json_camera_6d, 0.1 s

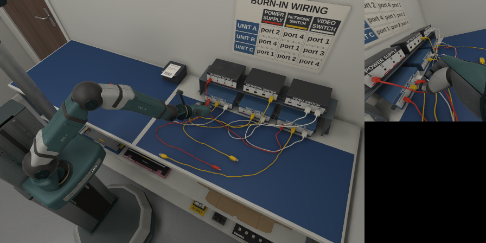R 124 -86 1135, 35 -34 87, 92 31 -25, 2, tips 16 35 125, 16 58 126, 7 45 62. Base. Camera 1819, -10 -61 -78
{"arm": {"position": [0.124, -0.086, 1.135], "rotation": [0.188, -0.886, -0.423, 0.917, 0.313, -0.247], "gripper": 0.002, "thumb": [0.016, 0.035, 0.125], "index": [0.016, 0.058, 0.126], "middle": [0.007, 0.045, 0.062]}, "base": [0.000, 0.000, 0.000]}

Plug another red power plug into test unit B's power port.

{"arm": {"position": [0.123, -0.087, 1.134], "rotation": [0.187, -0.887, -0.422, 0.916, 0.313, -0.250], "gripper": 0.000, "thumb": [0.017, 0.045, 0.122], "index": [0.017, 0.049, 0.123], "middle": [0.007, 0.045, 0.062]}, "base": [0.032, 0.000, -0.001]}
